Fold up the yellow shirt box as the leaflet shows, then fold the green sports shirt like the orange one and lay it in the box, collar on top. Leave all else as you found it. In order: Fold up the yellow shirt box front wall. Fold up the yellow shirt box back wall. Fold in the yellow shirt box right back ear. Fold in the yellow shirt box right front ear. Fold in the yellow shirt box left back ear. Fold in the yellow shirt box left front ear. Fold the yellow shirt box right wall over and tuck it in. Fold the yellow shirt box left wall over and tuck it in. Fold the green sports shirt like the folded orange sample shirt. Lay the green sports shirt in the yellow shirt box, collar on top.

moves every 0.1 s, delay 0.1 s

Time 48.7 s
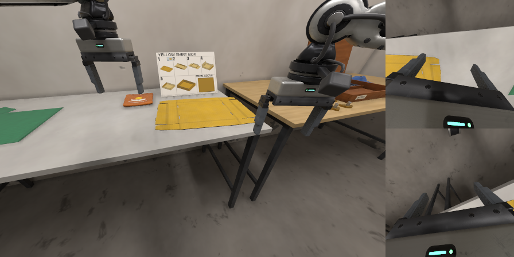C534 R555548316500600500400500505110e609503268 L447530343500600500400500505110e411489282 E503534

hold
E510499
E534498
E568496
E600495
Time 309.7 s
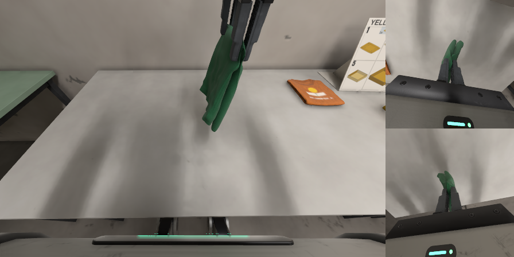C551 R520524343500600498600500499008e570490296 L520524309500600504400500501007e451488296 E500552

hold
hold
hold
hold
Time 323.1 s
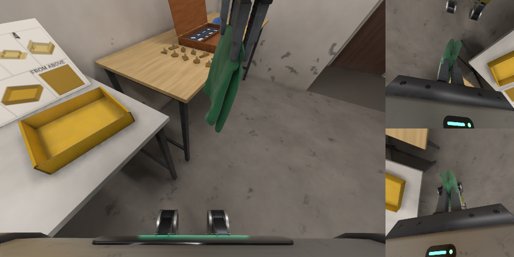C551 R520524343500600498600500500007e572490293 L520524309500600504400500501007e453488297 E500552

B505500582
B506500582
B506501581
B506501580
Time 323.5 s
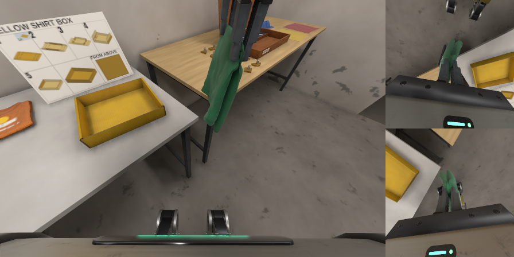C551 R520524343500600498600500500007e572491293 L520524309500600504400500501007e453488297 E500552

B506500577
B505500574
B505500570
B505500566
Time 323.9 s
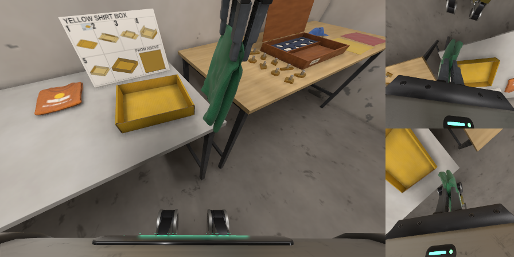C551 R520524343500600498600500500007e572490294 L520524309500600504400500501007e453488297 E500552

B504500562
B504501557
B504501551
B503500545
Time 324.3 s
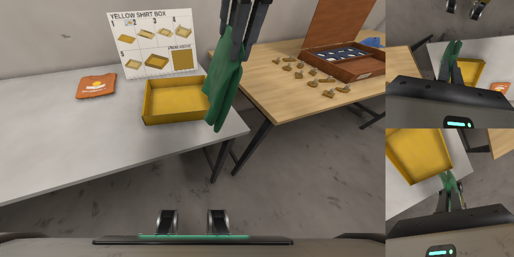C551 R520524343500600498600500500007e571490294 L520524309500600504400500501007e452488297 E500552

R501500500 B502500539
L501499499 B502500532
R501500500 B502500525
B502500518
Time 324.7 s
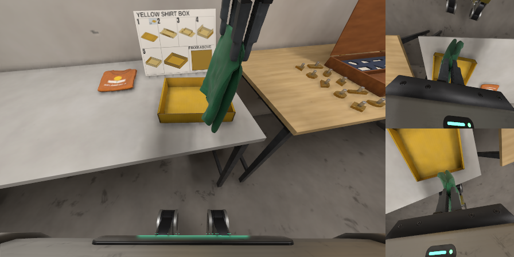C551 R520524343500600498600500500007e571490295 L520524309500600504400500501007e452488297 E500552

R502500500 L501500500 B501500511
hold
hold
hold
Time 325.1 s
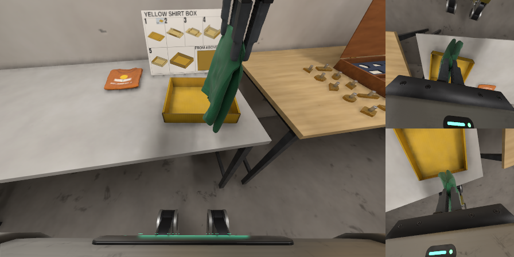C551 R520524343500600498600500500007e570491296 L520524309500600504400500501007e451488296 E500552

hold
hold
hold
hold
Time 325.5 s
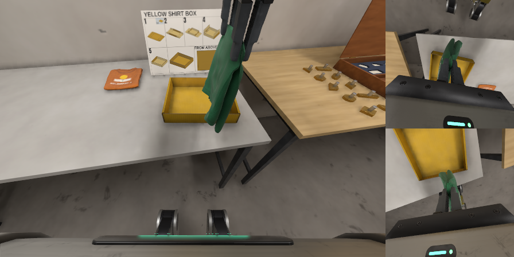C551 R520524343500600498600500500007e570491296 L520524309500600504400500501007e451488296 E500552

hold
hold
hold
hold
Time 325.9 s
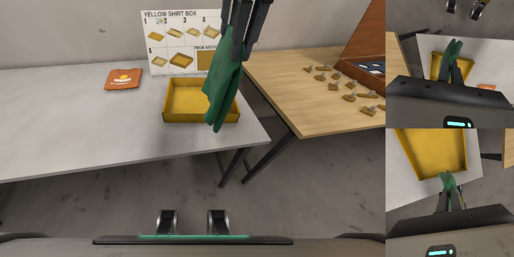C551 R520524343500600498600500500007e570491296 L520524309500600504400500501007e451488296 E500552

hold
hold
hold
hold
hold
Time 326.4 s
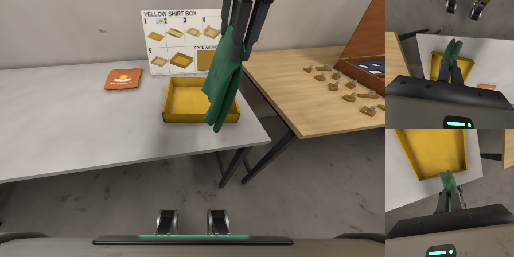C551 R520524343500600498600500500007e570491296 L520524309500600504400500501007e451488296 E500552

hold
B507500501
B520500502
B536500503
B548500505
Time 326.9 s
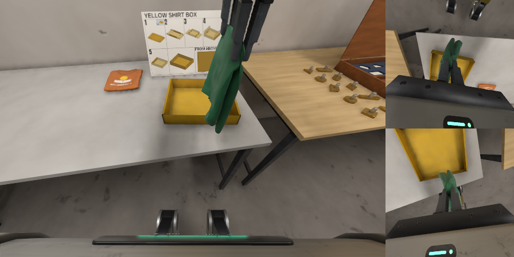C551 R520524343500600499600500500007e570491297 L520524309500600504400500501007e451488297 E500551

B555500506
B556500506
B553501506
B546501505
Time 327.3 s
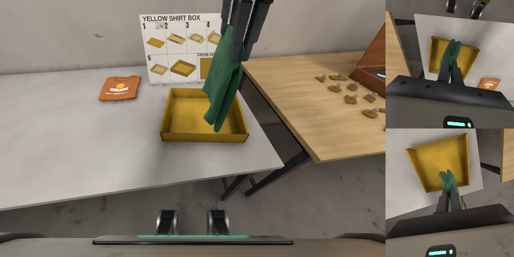C551 R520524343500600498600500500007e570491296 L520524309500600504400500501007e451488296 E500552

B535500504
B520500502
hold
hold
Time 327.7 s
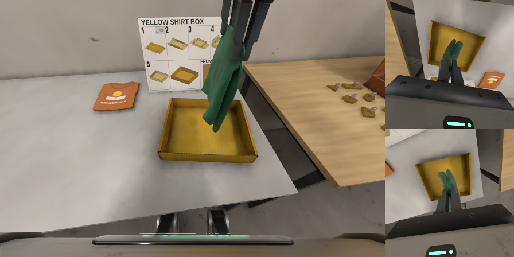C552 R520525343500600498600500500007e570490295 L520524309500600503400500501007e451488296 E500552

hold
hold
hold
hold
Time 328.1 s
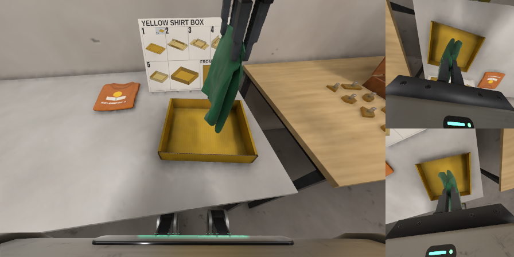C551 R520524343500600498600500500007e570491296 L520524309500600504400500501007e451488296 E500552

hold
hold
hold
hold
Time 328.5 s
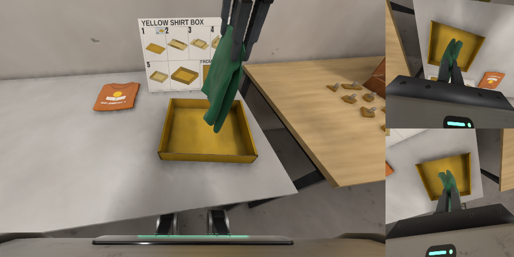C551 R520524343500600498600500500007e570491296 L520524309500600504400500501007e451488296 E500552

hold
hold
hold
hold
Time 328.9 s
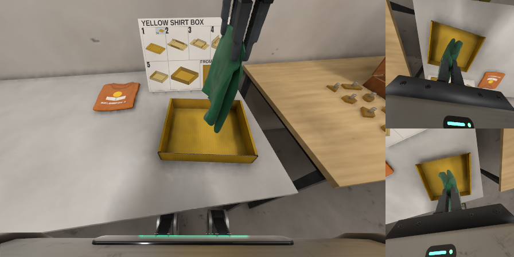C551 R520524343500600498600500500007e570491296 L520524309500600504400500501007e451488296 E500552

hold
hold
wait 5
R505500499500500499500 L505500499500500499500
R512500499500501497500e505494495 L512500498500500497500
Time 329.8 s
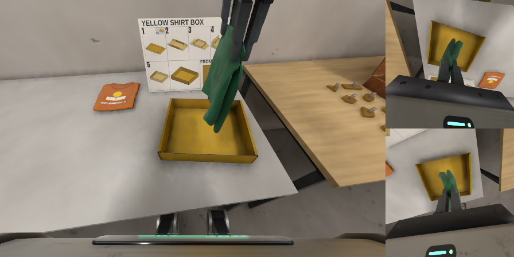C551 R520524343500600498600500500007e570491296 L520524309500600504400500501007e451488296 E500552

R521500499500501494500e507490492 L520500498500500495500
R526500498500501493500e508489491 L526501499500501493500
R531501499500501492500e510489490 L530501499500501491500
R534501499500500491500e510489489 L533501499500501491500
